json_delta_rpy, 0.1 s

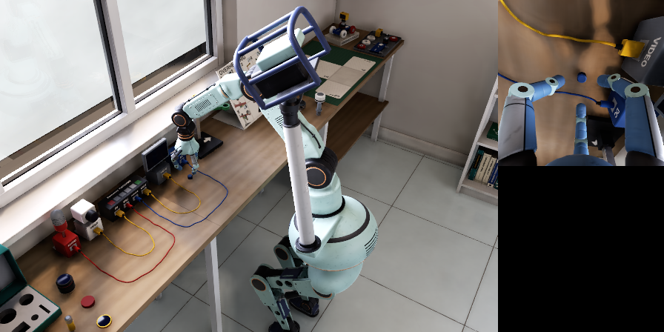R 478 118 62, 0 0 -100, 93 -37 0, 57, tips 0 -36 146, 32 19 147, -32 18 147. Base. Camera -576 1255 1309, 43 -65 -63, -83 -55 0

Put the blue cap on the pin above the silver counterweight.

{"arm": {"position": {"x": 0.8, "y": 0.5, "z": -5.0}, "grip": 0.33}}
